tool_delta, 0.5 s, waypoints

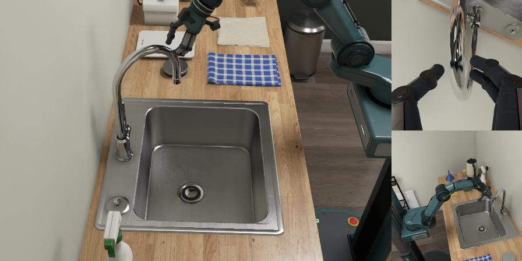R -48 782 1118, -55 83 -8, 39 17 -90, 30, tips 0 -22 122, 10 22 123, -10 22 123. Camera 2031, 1 70 71, 100 -2 0

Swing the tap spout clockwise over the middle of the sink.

R501503518500501502474t500517495i500486497m500485496
